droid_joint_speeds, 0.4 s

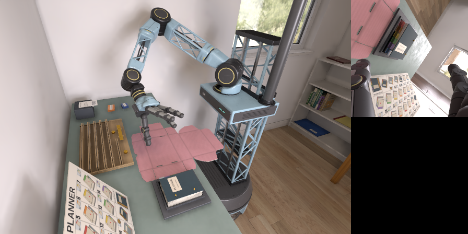R joints 50 62 73 119 -8 41 -109, 549 240 207, -25 76 -60, -50 43 75, 152, tips 0 -91 177, 30 124 157, 0 90 179, -30 122 159. Torso joints 505. Base. Camera 728 865 717, -31 -78 -55, -94 35 3

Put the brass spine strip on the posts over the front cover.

[0.01, -0.02, -0.01, -0.04, -0.06, 0.07, -0.05, 0.08, 0.000, 0.029, 0.001, 0.000, 0.000, 0.000, 0.000, -0.025, -0.001, 0.000, -0.003, 0.003, 0.000, 0.000, 0.000, 0.000]
